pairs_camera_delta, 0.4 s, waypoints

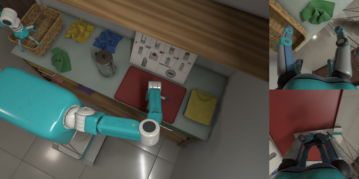R 111 62 1302, 1 35 94, -94 33 -11, 4, tips 0 -8 124, 9 0 124, 0 10 124, -9 0 124. L -646 -299 1236, 1 35 94, 92 37 -14, 126, tips 0 73 123, 73 0 123, 0 -73 123, -73 0 123. Base. Camera 1330, 0 -34 -94

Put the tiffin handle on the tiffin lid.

R: position x=-13 y=-24 z=-33 rotation rx=+0.0 ry=+1.9 rz=+6.8 grip=-4 thumb thumb_x=+0 thumb_y=+22 thumb_z=-15 index index_x=-29 index_y=+0 index_z=-23 middle middle_x=+0 middle_y=-29 middle_z=-22 ring ring_x=+30 ring_y=+0 ring_z=-22 | L: position x=+0 y=+0 z=+0 rotation rx=-0.1 ry=+0.0 rz=+0.0
